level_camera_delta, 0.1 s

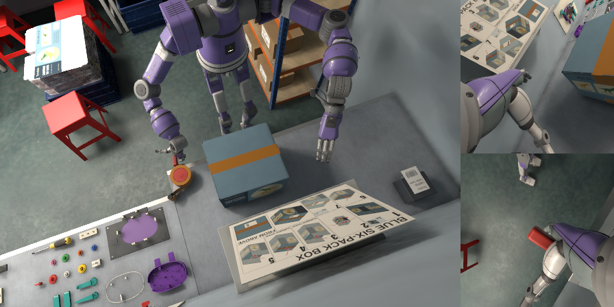R -446 1297 475, -86 51 -6, 50 86 12, 96, tips 15 -36 106, 21 130 107, 4 130 108, -13 131 104. L 285 943 380, 13 98 -13, 28 9 95, 96, tips 15 37 106, 21 -130 107, 4 -130 108, -12 -131 105. Base. Camera 2097, -7 94 34, 100 8 0

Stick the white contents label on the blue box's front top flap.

R517498503500500500500t500501500i500500500m500500501r500500500 Lt500500500i500500500m500501501r500500500 B500500500
